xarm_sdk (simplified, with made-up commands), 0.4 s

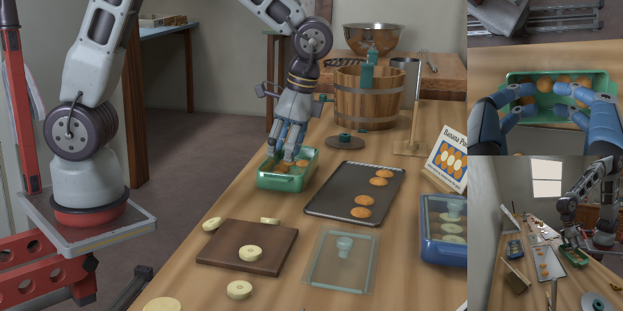R 630 -297 52, -12 18 -98, 84 55 0, 23, tips 18 -20 130, 18 19 131, -18 19 131, -18 -19 131. Base. Camera -67 -1044 422, 57 75 -34, 79 -61 -1
arm.set_servo_cartesian([629.8, -297.0, 52.4, 179.9, -12.4, 123.2])
arm.set_gripper_position(153)
arm.move_thumb(18.4, -19.6, 130.4)
arm.move_index(18.4, 19.1, 130.6)
arm.move_middle(-18.4, 19.3, 130.8)
arm.move_ring(-18.4, -19.4, 130.8)
base.move(0.0, 0.0, 0.0)

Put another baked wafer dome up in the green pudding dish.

arm.set_servo_cartesian([649.3, -388.2, 57.6, 180.0, -6.3, 123.2])
arm.set_gripper_position(151)
arm.move_thumb(18.4, -19.7, 130.4)
arm.move_index(18.4, 19.2, 130.5)
arm.move_middle(-18.4, 20.0, 130.8)
arm.move_ring(-18.4, -20.0, 130.8)
base.move(-0.2, -0.1, 0.0)
